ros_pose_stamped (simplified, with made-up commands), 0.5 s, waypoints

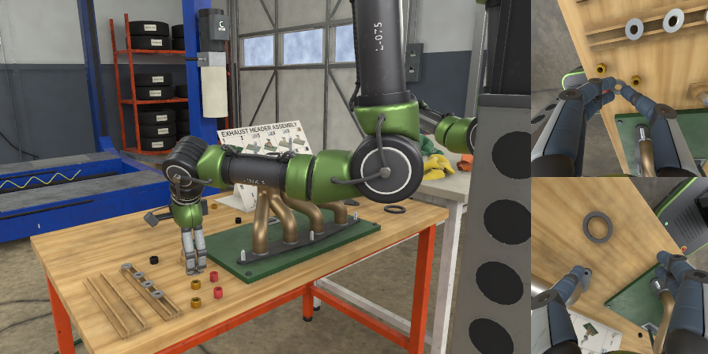R 402 -365 132, 0 0 -100, -77 64 0, 100, tips 0 -59 145, 12 58 147, -12 58 146. L 372 352 73, -8 -1 -100, 96 -26 -8, 6, tips 0 10 146, 12 -13 147, -12 -14 147. Base. Camera -311 693 453, 76 -60 -25, -62 -78 -1
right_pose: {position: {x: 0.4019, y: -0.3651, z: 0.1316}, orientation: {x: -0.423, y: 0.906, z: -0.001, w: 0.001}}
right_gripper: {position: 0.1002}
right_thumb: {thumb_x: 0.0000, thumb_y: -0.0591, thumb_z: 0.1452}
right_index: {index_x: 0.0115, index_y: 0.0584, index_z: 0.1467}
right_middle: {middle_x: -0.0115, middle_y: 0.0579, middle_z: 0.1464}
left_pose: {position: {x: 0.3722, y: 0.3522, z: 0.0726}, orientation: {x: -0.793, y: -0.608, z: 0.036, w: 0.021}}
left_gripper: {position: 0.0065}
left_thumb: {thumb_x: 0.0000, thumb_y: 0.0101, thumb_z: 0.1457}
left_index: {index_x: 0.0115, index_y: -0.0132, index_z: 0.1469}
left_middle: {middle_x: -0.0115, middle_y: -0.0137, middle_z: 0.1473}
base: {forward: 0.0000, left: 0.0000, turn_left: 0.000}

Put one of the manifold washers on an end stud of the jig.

right_gripper: {position: 0.1003}
right_thumb: {thumb_x: 0.0000, thumb_y: -0.0589, thumb_z: 0.1452}
right_index: {index_x: 0.0115, index_y: 0.0592, index_z: 0.1463}
right_middle: {middle_x: -0.0115, middle_y: 0.0580, middle_z: 0.1463}
left_pose: {position: {x: 0.4032, y: 0.2088, z: 0.1046}, orientation: {x: -0.792, y: -0.610, z: 0.002, w: -0.016}}
left_gripper: {position: 0.0000}
left_thumb: {thumb_x: 0.0000, thumb_y: 0.0017, thumb_z: 0.1420}
left_index: {index_x: 0.0115, index_y: -0.0062, index_z: 0.1440}
left_middle: {middle_x: -0.0115, middle_y: -0.0058, middle_z: 0.1446}
base: {forward: -0.0001, left: 0.0000, turn_left: 0.000}
